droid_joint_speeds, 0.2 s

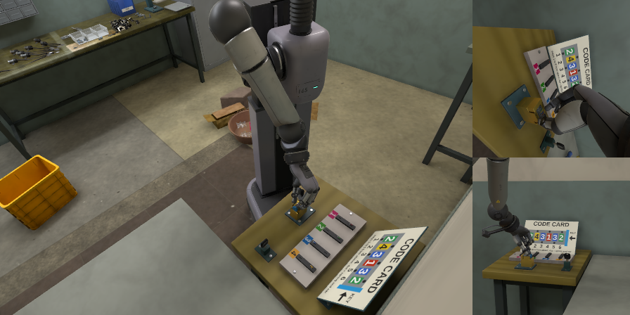R joints 148 23 9 136 33 38 -82, 443 -185 60, 14 -42 -90, 92 39 -4, 6, tips 13 26 105, 14 52 106, 5 37 59, -8 34 53. Torso joints 705. Base. Camera 847 -413 695, -70 13 -70, 29 95 -11

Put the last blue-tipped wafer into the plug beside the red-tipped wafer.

[0.00, 0.00, 0.00, 0.00, 0.00, 0.00, 0.00, 0.91, 0.000, 0.000, 0.000, -0.005, 0.003, 0.000, 0.000, 0.000, 0.008, 0.000, 0.000, 0.008, 0.000, 0.000, 0.000, 0.00]
